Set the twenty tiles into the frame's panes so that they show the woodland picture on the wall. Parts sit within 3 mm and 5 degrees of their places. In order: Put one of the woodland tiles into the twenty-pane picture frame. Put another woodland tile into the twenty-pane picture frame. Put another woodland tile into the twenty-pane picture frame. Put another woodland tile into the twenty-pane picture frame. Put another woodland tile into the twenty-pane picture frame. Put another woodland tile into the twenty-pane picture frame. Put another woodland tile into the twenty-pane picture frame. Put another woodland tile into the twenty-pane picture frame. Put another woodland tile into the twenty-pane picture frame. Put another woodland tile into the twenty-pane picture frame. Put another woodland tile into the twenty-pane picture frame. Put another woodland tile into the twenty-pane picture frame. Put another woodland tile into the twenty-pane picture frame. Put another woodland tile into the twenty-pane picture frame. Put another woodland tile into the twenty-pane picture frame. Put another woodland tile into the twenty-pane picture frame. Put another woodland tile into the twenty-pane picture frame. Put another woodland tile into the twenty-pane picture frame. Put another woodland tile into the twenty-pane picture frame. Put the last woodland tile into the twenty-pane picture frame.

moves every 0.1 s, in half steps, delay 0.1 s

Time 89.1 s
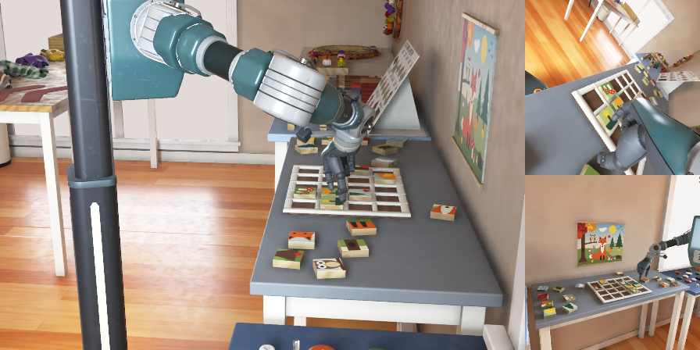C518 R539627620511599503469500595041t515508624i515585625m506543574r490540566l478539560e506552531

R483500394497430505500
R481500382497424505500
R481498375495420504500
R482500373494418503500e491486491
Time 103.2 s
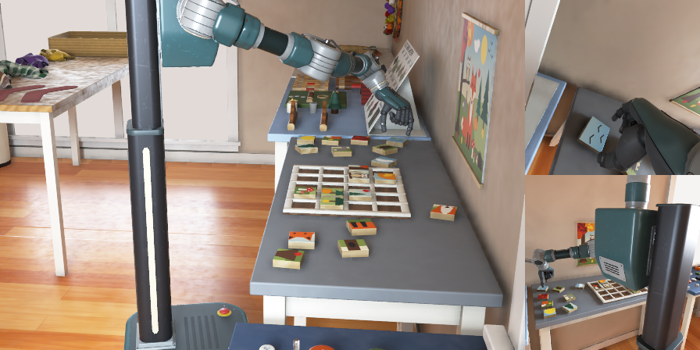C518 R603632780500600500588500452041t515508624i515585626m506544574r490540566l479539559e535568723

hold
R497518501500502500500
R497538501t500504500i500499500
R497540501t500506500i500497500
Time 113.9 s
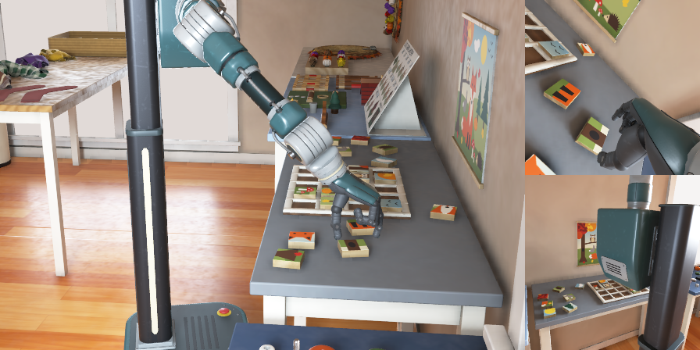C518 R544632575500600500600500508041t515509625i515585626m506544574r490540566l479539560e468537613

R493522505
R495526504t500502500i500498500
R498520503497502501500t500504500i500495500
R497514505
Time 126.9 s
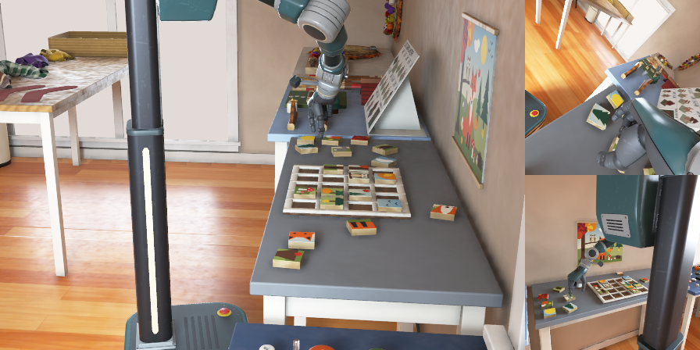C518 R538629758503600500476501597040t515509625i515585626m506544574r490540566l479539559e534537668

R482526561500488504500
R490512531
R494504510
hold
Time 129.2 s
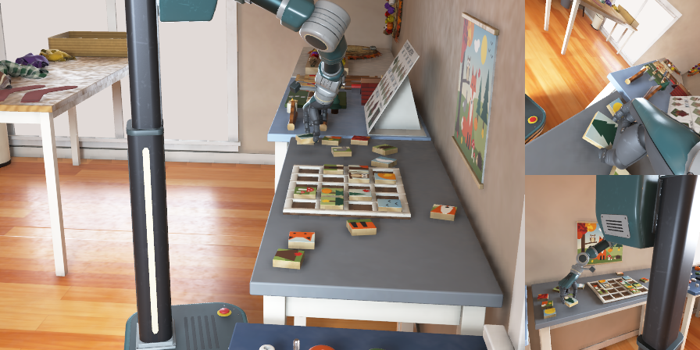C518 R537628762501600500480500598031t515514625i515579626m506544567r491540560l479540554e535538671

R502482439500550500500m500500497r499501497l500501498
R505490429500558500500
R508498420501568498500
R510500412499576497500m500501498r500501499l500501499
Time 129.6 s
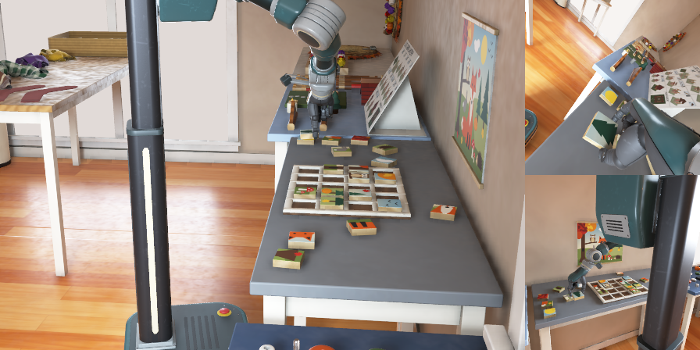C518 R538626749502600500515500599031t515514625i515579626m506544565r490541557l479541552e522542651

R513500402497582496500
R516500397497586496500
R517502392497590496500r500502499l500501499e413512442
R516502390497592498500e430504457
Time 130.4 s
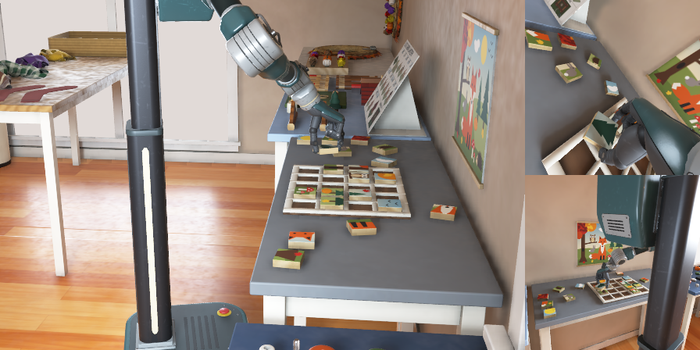C518 R544626700501600493600500504032t515514625i515579626m506545563r490543556l478542551e491548630

R518502386495596502500
R515502387494596503500
R515502387495594504500
R515502387495594504500e504496500
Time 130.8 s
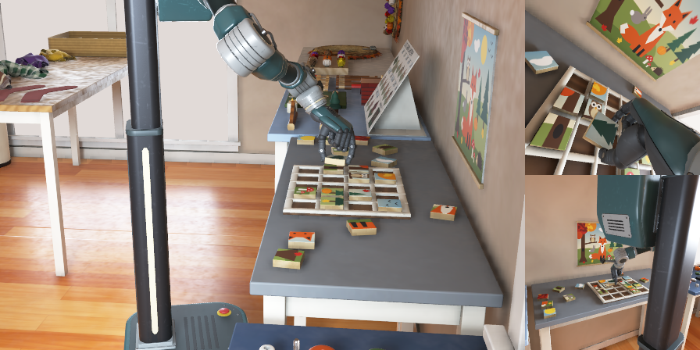C518 R547625678496600492584499446032t515514625i515579626m506545563r490543556l478542551e488548629

R515504387495594504500e508498502
R516506390497594505500e509502505
R513514395499588506500e509508509
R512520404500580504500e511512513
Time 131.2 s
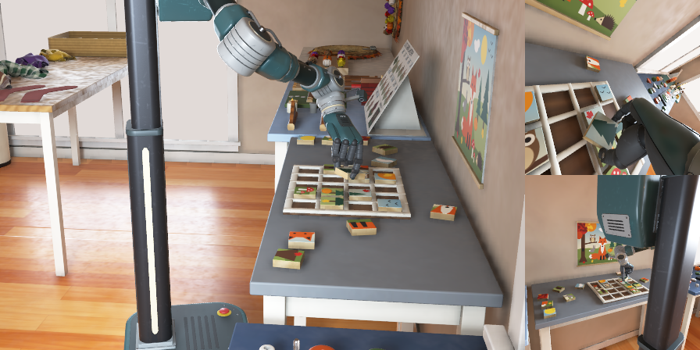C518 R550626654489599496531500405032t515514625i515579626m506545563r490543556l478542551e489548629

R510520425498562503500e513514514
R506514448498544503500
R500506475499524502500
R498502492
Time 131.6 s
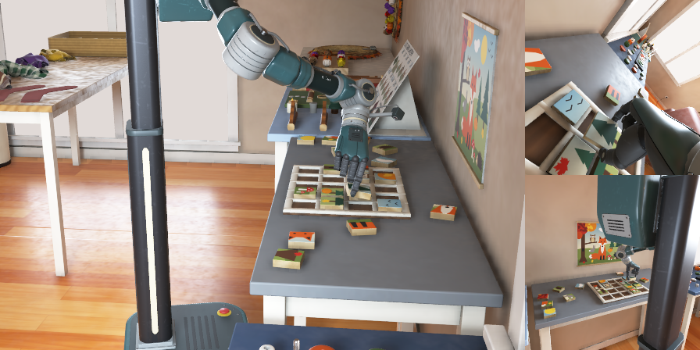C518 R552630639486599502490500400032t515514625i515579626m506545563r490543556l478542551e491550632

R497500501
hold
hold
R500512500498502499500
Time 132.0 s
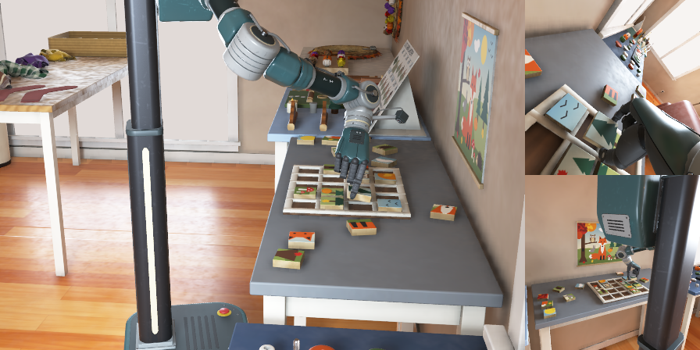C518 R552630638486599502489500401032t515514625i515579626m506545563r490543556l478542551e491550632

R501522498
R501526498500502500500
R500520500
R502512501
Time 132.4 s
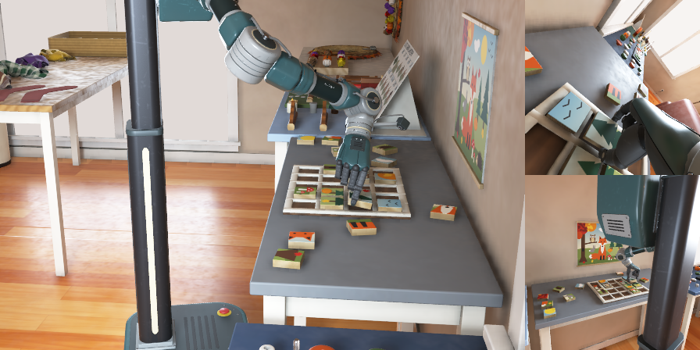C518 R552636638486599502487500401032t515514625i515579626m506545563r490543556l478542551e492553634

R503504502t500508499i501492499
R504500500t500503500i500497500
Rt500499500i500501500
R500498500t500499500i500501500
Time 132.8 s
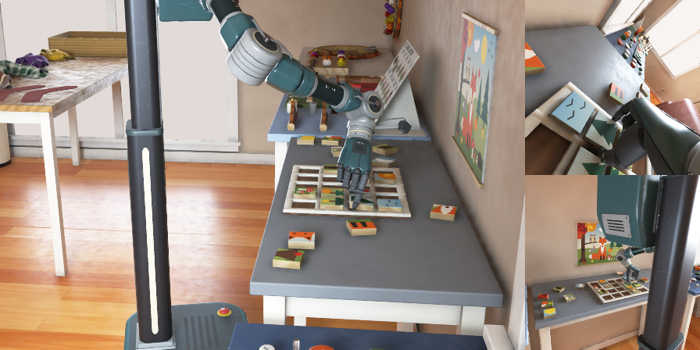C518 R553636638486599502487500401033t515514625i515579626m506545563r490543556l478542551e493554635

R498498499t500498500i500502500
Rt500497500i500502500
Rt501497500i500503500
Rt501497500
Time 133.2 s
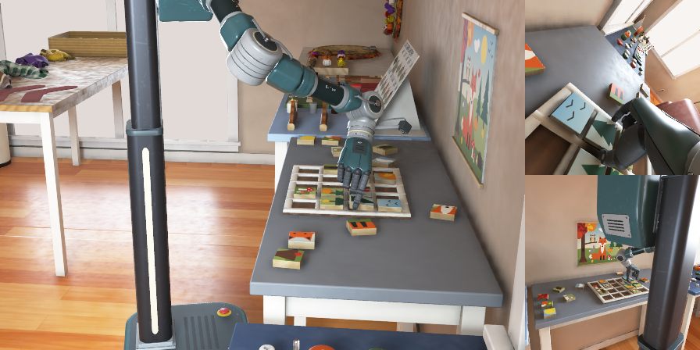C518 R553636637487599502487500401036t515512625i515582626m506545563r490543556l478542551e493554635

Rt501497500
R499500502t501497500
Rt501497500
Rt501497500
Rt502496500
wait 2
R498498503t501500500i500499500m500499511r500497510l501497509
R498496503t501505500i501494500m500499510r500497509l501497508
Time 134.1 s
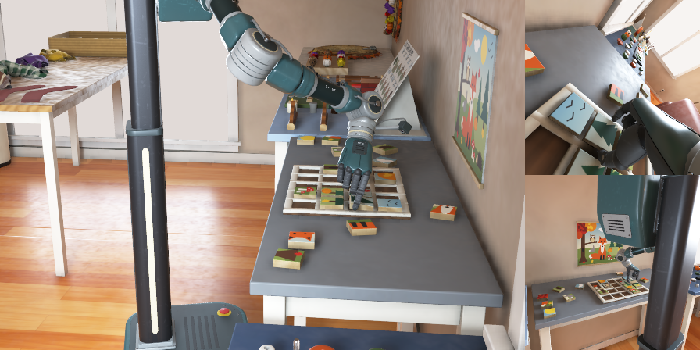C518 R553636637487599502487500401037t515511625i515583626m506544565r490542557l478541552e493554635

R498492503t501510499i501490499m500500505r500499504l501498504
R499486502m500500497r500500497l500500498
R497478501t500499500i500502500m500500502r500500502l500500502
R497474501t499497500i499503500r500500502l500500502
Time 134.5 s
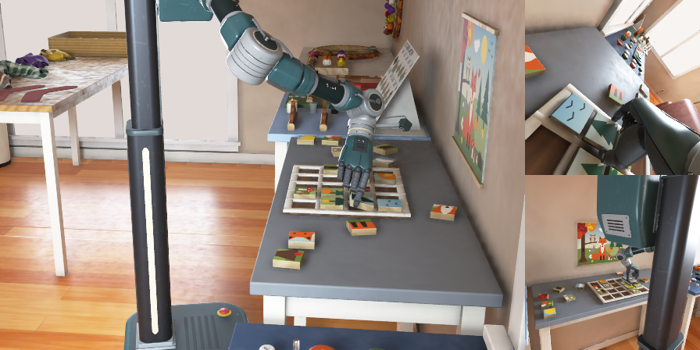C518 R554634638487599501487500401032t515514624i515580625m506543570r490540562l479539556e493553634

R497480501r500501504l500499502
Rr500500502l500500501
hold
R499498502t500501500i500499500
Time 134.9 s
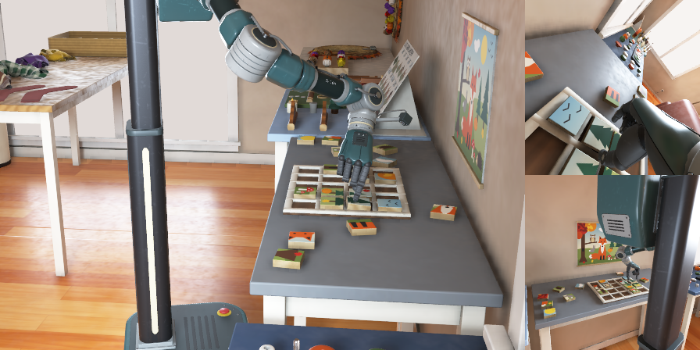C518 R553631638487599501487500401036t515512624i515582625m506544574r490540566l478539559e492552633

hold
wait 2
R485492503499500493500
R469486506499500486500t500502500i500497500
R458486506498500483500t500508500i500492500
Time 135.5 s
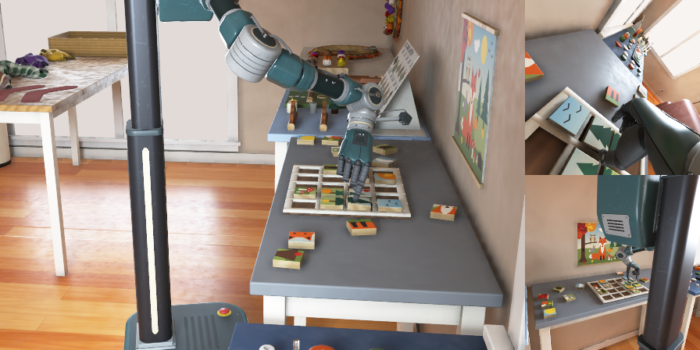C518 R551630638491600501487500401034t515513624i515581625m506544574r490540566l478539559e489550630

R455490507499500481500t500512500i500488500
R472496505t500511500i500488500
R489498503500502496500t500510500i500487500
Rt500510500i501487500
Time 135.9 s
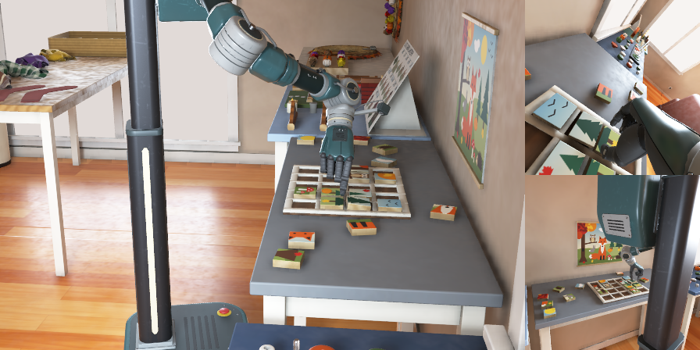C518 R545629639500600500487500401017t515524625i515569626m506544574r490540566l478539559e484546626

R498500503500500500500t500510500i501491500
Rt500510500i501493500
Rt501503499i501495499
Rt500501500i500498500
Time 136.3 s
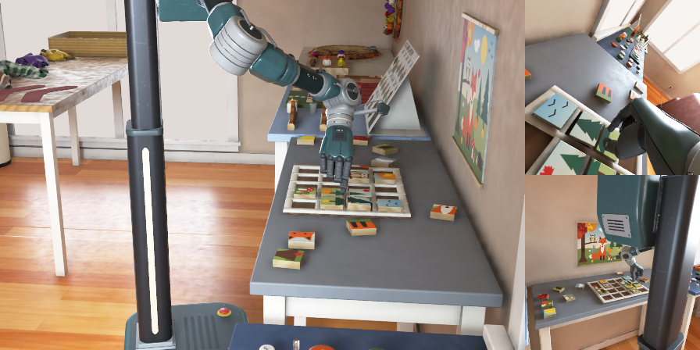C518 R546629639500600500487500401001t515535625i516558626m506544574r490540566l478539559e484547626

R499500502t500502500
R499512502
R497524501t500502500
R497526501
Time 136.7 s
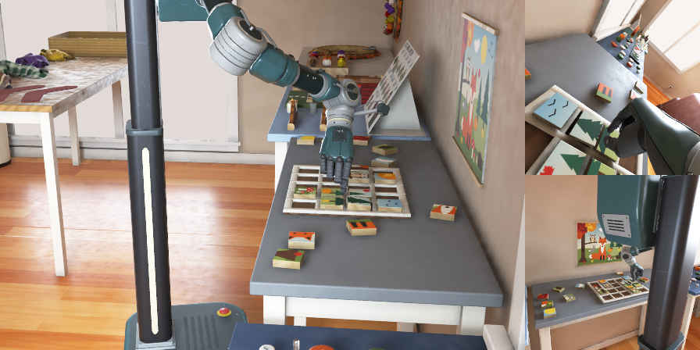C518 R546631639500600500487500401000t515537625i516556626m506544574r490540566l478539559e484548627

R499518502
R503510502
R507502499
R510498499
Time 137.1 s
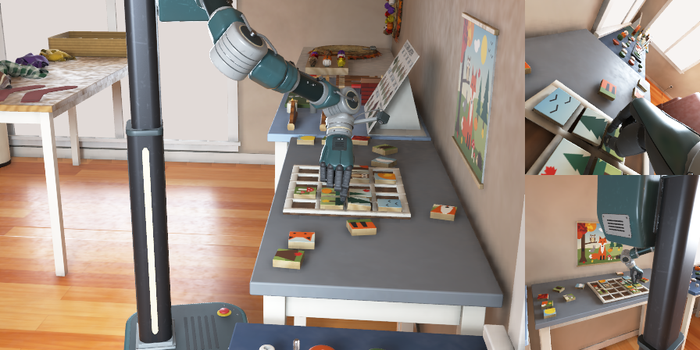C518 R546635639500600500487500401000t515537624i516556626m506544574r490540566l478539559e485550629

R512498500e511498504
R511498501
R511498501
R511498501
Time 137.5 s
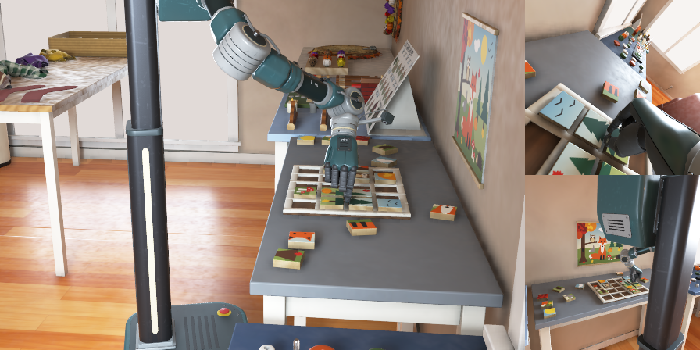C518 R549635639500600500487500401000t515537624i516556626m506544574r490540566l478539559e487550630

R511496501
R506484501
R502472501t500498500i500502500
R503474499t500492500i499508500
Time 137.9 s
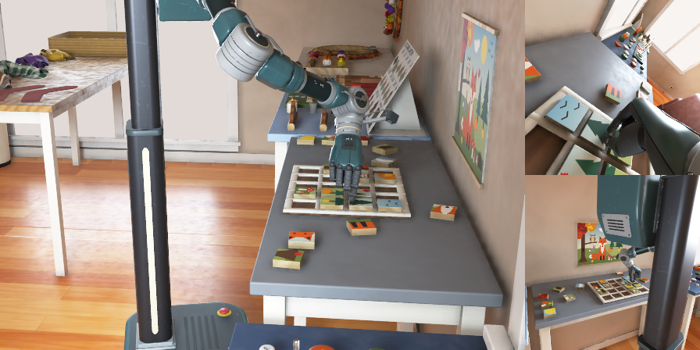C518 R551633638500600500487500401000t515537624i516556626m506544574r490540566l478539559e488549629

R506486501t500487500i499513500
R504494500t500483500i499517500
Rt500482500i500518500
R497498501t500483500i500517500
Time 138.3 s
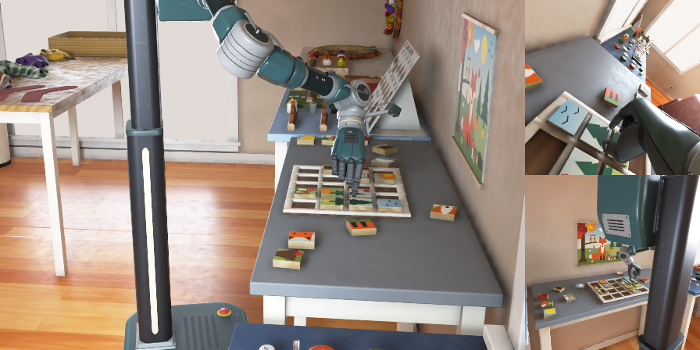C518 R552630638500600500487500401019t515523625i515571626m506544574r490540566l478539559e488549629

Rt500488500
hold
hold
hold
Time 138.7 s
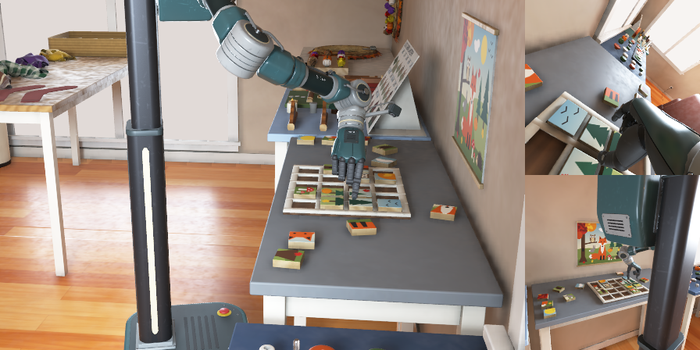C518 R552630638500600500487500401040t515509625i515585626m506544574r490540566l478539559e488549629

R496492486498496499500
R495484468498492499500
R492486436500486500500
R490494412500480500500
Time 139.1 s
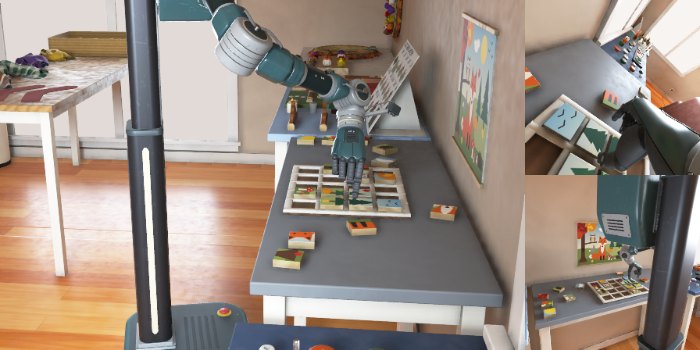C518 R552628633500600500491500400041t515508625i515585626m506544574r490540566l478539559e486544626

R487504396500478500500
R488512399501478498500
R490514419501482498500
R494510446500488500500
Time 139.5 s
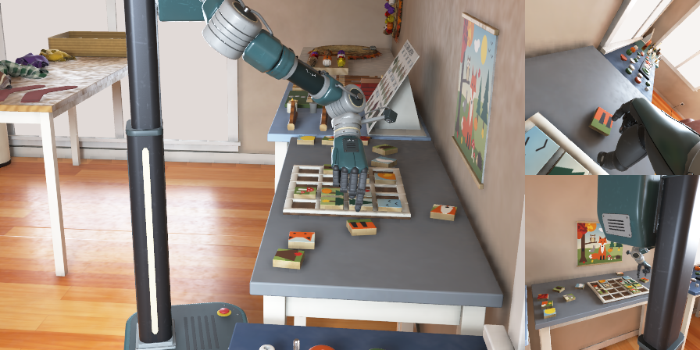C518 R549630612500600500507500400041t515508625i515585626m506544574r490540566l478539559e480535620

R497504473
R496502491498498499500
hold
hold
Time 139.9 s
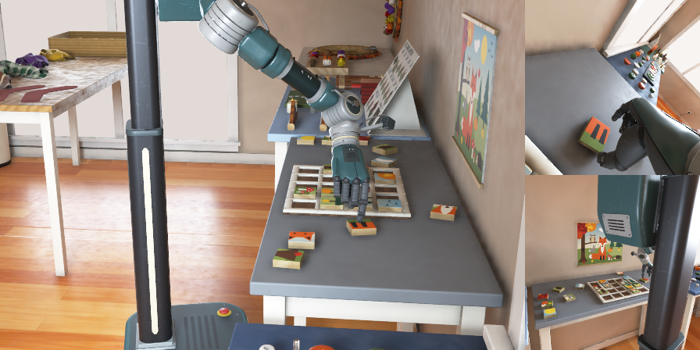C518 R549631607500600500511500401041t515508625i515585626m506544574r490540566l478539559e480534620

hold
R497520501
R496540500t500503500i500499500
R496542500t500505500i500497500
